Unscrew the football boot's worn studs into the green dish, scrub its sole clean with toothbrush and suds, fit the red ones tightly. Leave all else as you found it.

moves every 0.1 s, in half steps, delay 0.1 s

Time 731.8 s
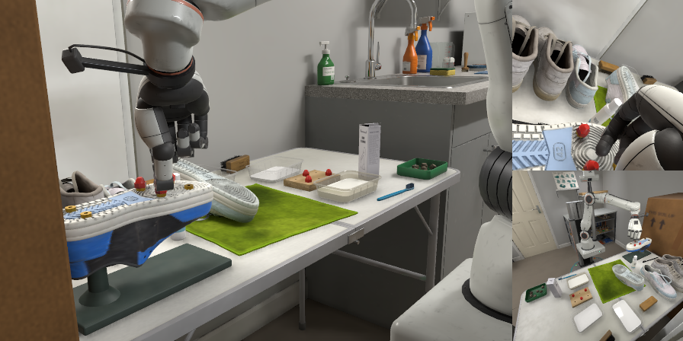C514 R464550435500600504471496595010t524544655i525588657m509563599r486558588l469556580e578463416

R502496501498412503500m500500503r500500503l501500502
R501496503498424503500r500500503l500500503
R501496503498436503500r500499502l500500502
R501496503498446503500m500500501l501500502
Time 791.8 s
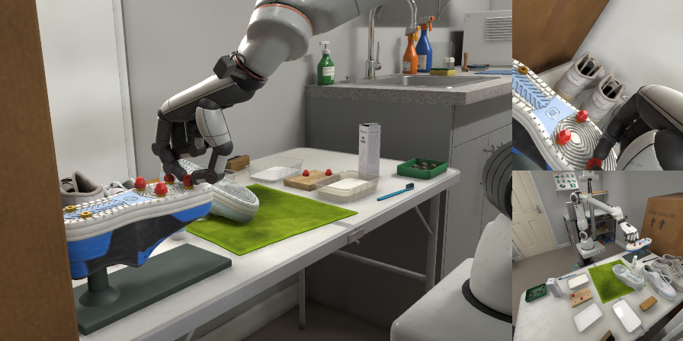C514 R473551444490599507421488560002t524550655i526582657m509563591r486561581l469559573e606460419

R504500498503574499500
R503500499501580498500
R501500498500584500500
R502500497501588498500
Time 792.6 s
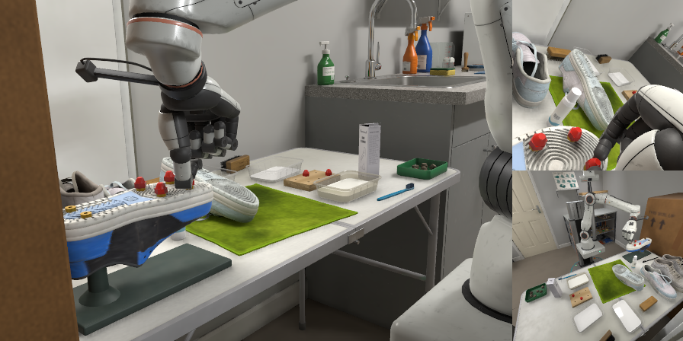C514 R474551444501599513518487598002t525549655i526581657m509564590r485561579l468559572e571465415

hold
hold
R502500501498500499500t501505498i501495498
R502498501498496499500t500501500i500499500
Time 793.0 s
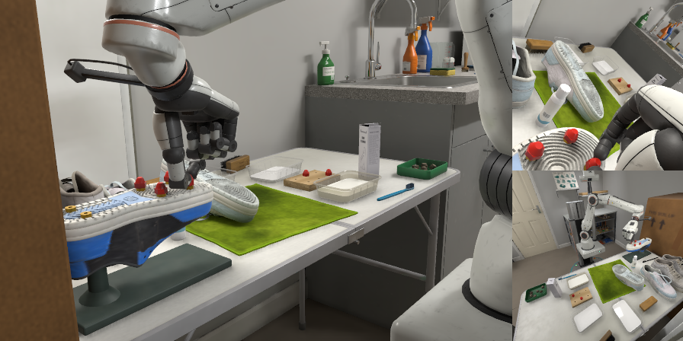C514 R474551444503599513527487595002t525549654i526581657m509564590r485561579l468559572e568466415

R503492502500468500500t500499500i500501500
R502488504500436500500t500498500i500502500
R503488502500420500500t500497500i500503500
R503494502499416502500t500497500i499503500
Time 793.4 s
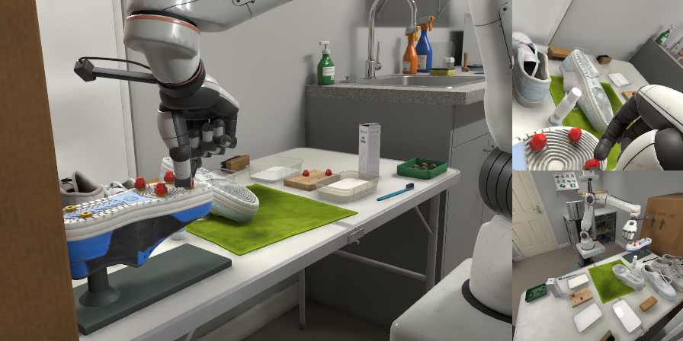C514 R474550444501599513503487599004t525548655i526582657m509564590r485561579l468559572e576463416

R503498502499414502500i499505500m500498506r500500504l500499502
R502496504499416502500m500497510r500499506l501497507
R501496503499422502500m500498511r501495507l501498505
R503498502498430503500m499500508r500497507l502497505
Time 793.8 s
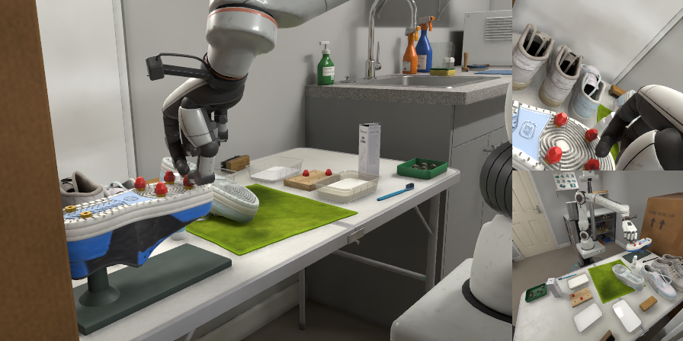C514 R473550444494599510437488577009t525545655i525588657m509562598r485560585l469557577e603460419

R503498502498438503500t500501500m499500503r500501505l502498504
R501494503498448503500m500500503r500501505l501499504
R501494503498458503500r500500503
R501496503498466503500l500500502
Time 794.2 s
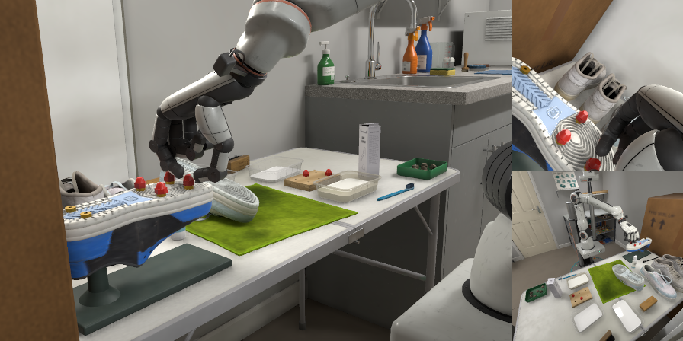C514 R473550444490599506411489544008t525545655i525588657m509561604r486558592l470555582e610461418

R500496504499470502500r500499502l500501502
R500498504499472502500
R501498503499472502500
R502498501499472502500
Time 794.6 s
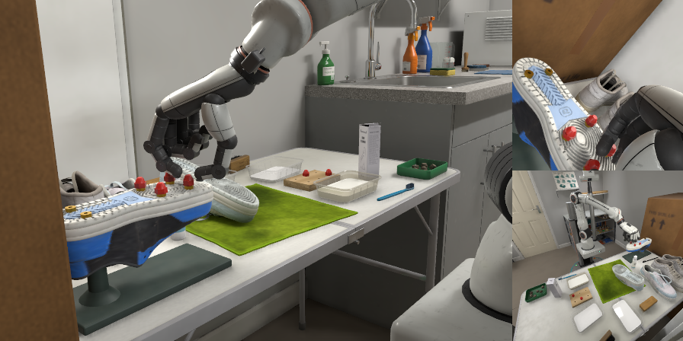C514 R473550444489599504404488524008t525545655i525588657m509561605r486557594l469555584e610461417

R500498500499472502500
R499500502497470501500
R501500503498466499500
R501498503498462499500
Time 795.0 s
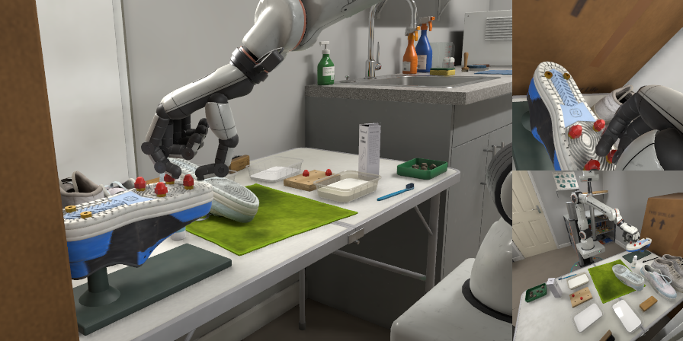C514 R473550444488599502401488503008t525545655i525588657m509561605r486557594l469556584e607461416

R500498500497454501500
R498498499497448501500
R497500501498440499500
R499500502498430499500
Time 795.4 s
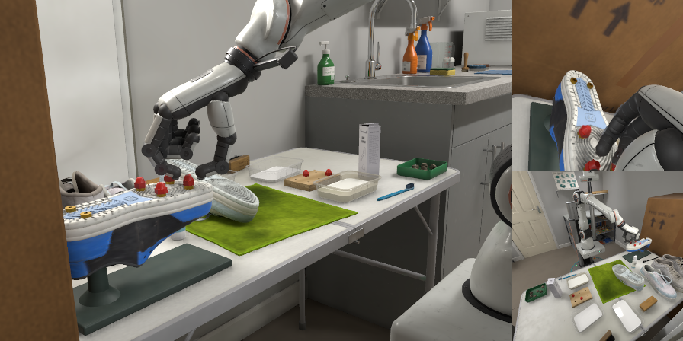C514 R472550444488599498405488470008t525545655i525588657m509561605r486557594l469556585e599460419

R500500500498420499500
R500500500498414499500
R500504500498408496500
R500508500498406496500
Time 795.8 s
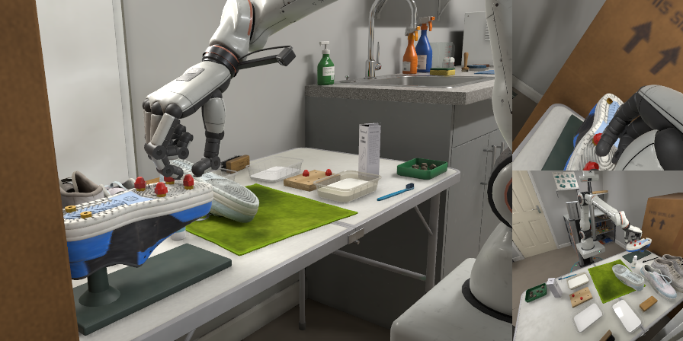C514 R472550444491599492445489417008t525545655i525588657m509561605r486557594l469556585e576464432

R501510498499412494500
R501510498499424494500
R501506498499448494500
hold
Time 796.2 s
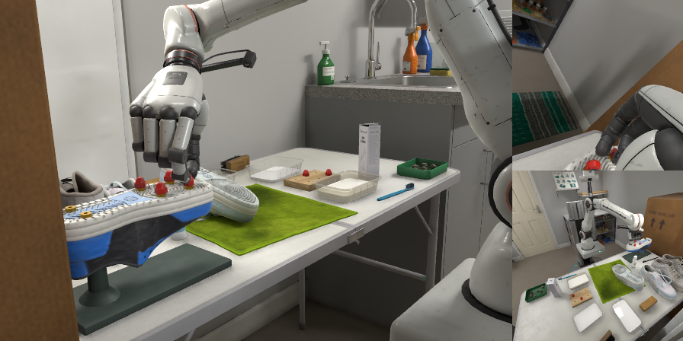C514 R472551443498599489503489401008t525545655i525588657m509561605r486557594l469556585e557473439

R504500500500496496500
hold
Ri500499500
Rt500505500i501494500
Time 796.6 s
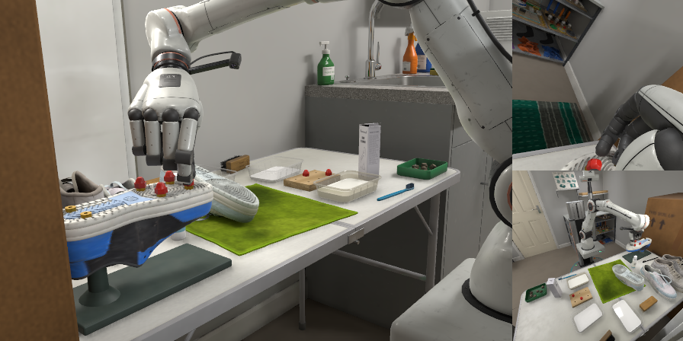C514 R472552443501599489507488401008t525545655i525588657m509561605r486557594l469556585e556474440

hold
Rt499500500i501494500
Ri501494500
Rt500501498i500498498r500500499
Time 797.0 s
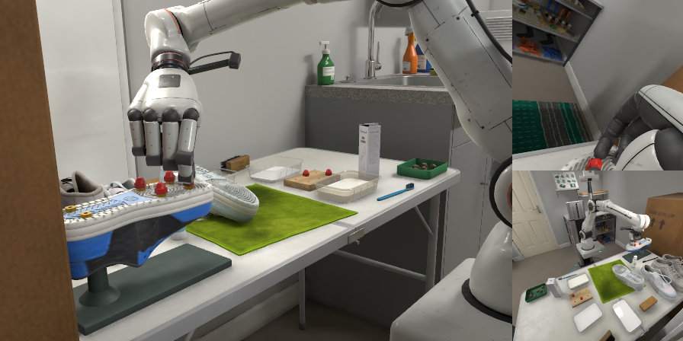C514 R472552443501599489507488401003t525548655i526583657m509561605r486557594l469556585e556474440

Rt500505498i500497497m500501498r500500497l501500498
R503500502500518500500t501505498m500500496r500500496l501501496
R505498503500546500500t501505499i501496499m500500496r500500496
R505498503502570501500m500500496r500501497l500501497
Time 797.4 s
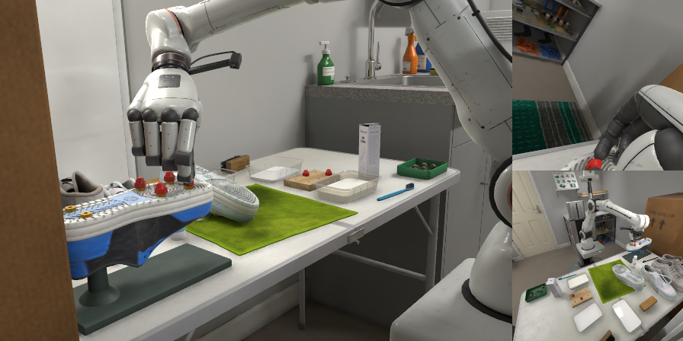C514 R472552443501599489502489401003t524547654i526581656m509562603r486557591l470556582e557473439

R505500503501584503500r500501497
R508500502501590503500m500500498
R508500502501592503500
R508500502502588504500
